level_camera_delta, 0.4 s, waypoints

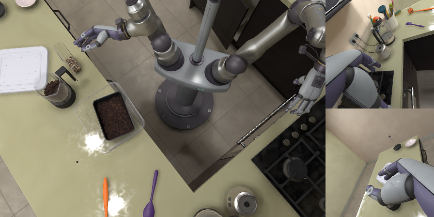R -289 822 450, -64 31 -71, -68 20 70, 48, tips 41 51 132, 28 115 137, 6 116 138, -18 116 134. L 517 896 294, 0 100 0, 31 0 95, 106, tips 17 12 136, 28 -115 137, 5 -116 138, -18 -116 134. Camera 1228, 0 96 26, 100 0 0

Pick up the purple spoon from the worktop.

R500500500500500500464t498538470
